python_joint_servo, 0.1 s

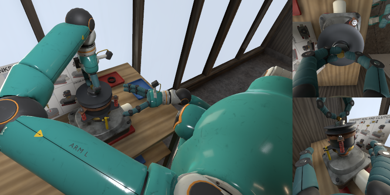R joints 12 17 -26 131 -150 37 -93, 421 16 216, 68 74 -5, 73 -68 -8, 126, tips 0 -81 143, 12 79 144, -12 79 144. L joints 99 46 -65 84 -83 100 -136, 500 102 283, -1 0 -100, -96 29 1, 11, tips 0 17 129, 12 -7 129, -12 -15 132. Torso joints 479. Base. Camera 72 326 708, 44 -55 -71, -74 -67 7
right.servo_j([0.216, 0.302, -0.455, 2.281, -2.619, 0.649, -1.628])
right.gripper.move(0.126)
right.move_thumb(0.000, -0.081, 0.143)
right.move_index(0.012, 0.079, 0.144)
right.move_middle(-0.012, 0.079, 0.144)
left.servo_j([1.727, 0.795, -1.140, 1.470, -1.447, 1.752, -2.374])
left.gripper.move(0.011)
left.move_thumb(0.000, 0.017, 0.129)
left.move_index(0.012, -0.007, 0.129)
left.move_middle(-0.012, -0.015, 0.132)
torso.move(0.479)
base.move(0.000, 0.000, 0.000)

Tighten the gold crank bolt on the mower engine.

right.servo_j([0.217, 0.299, -0.455, 2.280, -2.622, 0.651, -1.628])
right.move_thumb(0.000, -0.081, 0.142)
left.servo_j([1.730, 0.807, -1.152, 1.476, -1.438, 1.739, -1.898])
left.gripper.move(0.025)
left.move_thumb(0.000, 0.024, 0.129)
left.move_index(0.012, -0.021, 0.130)
left.move_middle(-0.012, -0.022, 0.131)
